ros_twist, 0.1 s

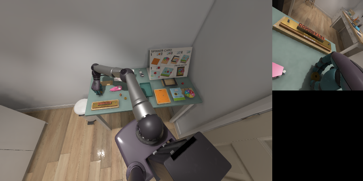R 613 136 15, 0 -1 -100, -76 65 -1, 21, tips 15 26 125, 24 62 126, 6 62 126, -10 41 66, -22 39 60. Base. Head -32 56. Camera 3 116 793, 47 -30 -83, -53 -85 0

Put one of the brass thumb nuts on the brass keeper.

twist: {linear: {x: 0.000, y: 0.000, z: 0.000}, angular: {x: 0.00, y: 0.00, z: 0.00}}
gripper: {position: 0.005}
thumb: {thumb_x: 0.000, thumb_y: 0.062, thumb_z: -0.007}
index: {index_x: 0.001, index_y: 0.021, index_z: -0.008}
middle: {middle_x: 0.000, middle_y: 0.021, middle_z: -0.007}
ring: {ring_x: 0.000, ring_y: -0.001, ring_z: -0.013}
little: {little_x: 0.000, little_y: 0.000, little_z: 0.000}
cmd_vel: {linear: {x: 0.000, y: 0.000}, angular: {z: 0.00}}
head: {pan: 0.00, tilt: 0.00}
